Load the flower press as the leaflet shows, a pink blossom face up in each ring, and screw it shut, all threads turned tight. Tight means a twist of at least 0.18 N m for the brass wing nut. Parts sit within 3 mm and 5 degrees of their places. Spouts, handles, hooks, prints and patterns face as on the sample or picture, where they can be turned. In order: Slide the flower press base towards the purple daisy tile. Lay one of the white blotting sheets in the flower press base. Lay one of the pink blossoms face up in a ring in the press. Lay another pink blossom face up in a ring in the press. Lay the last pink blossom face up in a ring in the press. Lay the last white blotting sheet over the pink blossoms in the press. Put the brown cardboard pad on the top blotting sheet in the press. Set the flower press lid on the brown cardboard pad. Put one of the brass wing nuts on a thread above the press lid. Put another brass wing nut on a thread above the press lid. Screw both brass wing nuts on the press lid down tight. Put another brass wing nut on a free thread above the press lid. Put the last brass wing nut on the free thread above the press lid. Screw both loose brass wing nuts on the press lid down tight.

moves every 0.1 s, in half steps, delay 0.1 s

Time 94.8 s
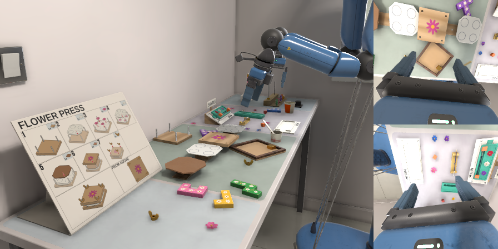C516 R599563638486599491404489527094e681529622 L557563545474595518549497587094e648528519

hold
B502502496
B506508486
B511517472
B517525459
B522531448
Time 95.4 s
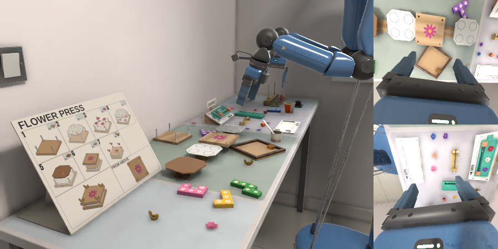C516 R600563640485599492406489533094e680529619 L552562549475595519554497584094e643528518

B526535439
B529538432
B531540429
B531540428
B530539429
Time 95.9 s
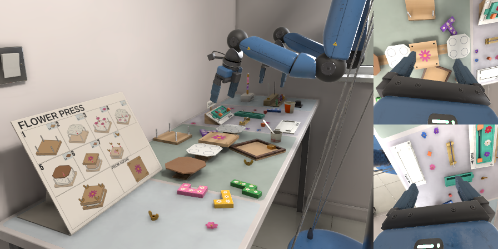C516 R600563641484599496417489555094e674529603 L531563566481595525573497568094e614528514

B528536434
B524533442
B520527452
B515521463
B509513476
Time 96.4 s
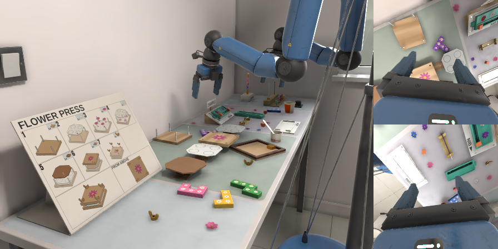C516 R601563644484599500432489572094e665529590 L517563586487595529587496550094e585528517

B504506490
hold
hold
hold
hold
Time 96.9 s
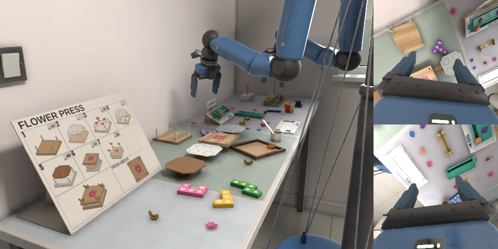C516 R603563645484599500434489574094e663529588 L517563589488595529588497547094e580528518

hold
hold
hold
hold
hold
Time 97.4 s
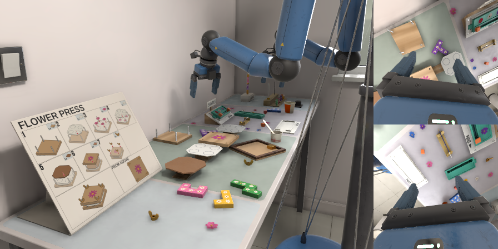C516 R602563645484599500434489574094e663529588 L516563589488595529588497547094e580528518

R479500486498502501460 L495500497502502500460
R451500473497504505460 L488500491502506500460
R429502462496506507460 L481502487502510500460
R417502454494508507500 L475504485504510501500
R409500450492508508460 L475504483506510501460
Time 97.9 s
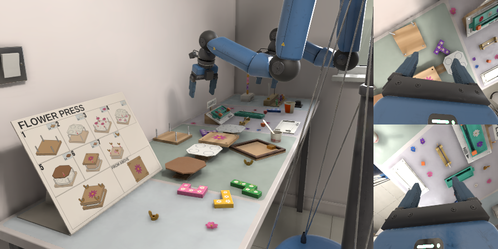C516 R591564638480598498437488577072e662529589 L514563587489594532591496542076e579528518

R409500450492508508466 L477502484506512501461
R412502449492508508500 L477500484504512501500
R410502448491508510500 L477500484503512503500
R409500450491508510500 L477502484503512503500
R409500450492508508500 L475502485506510501500
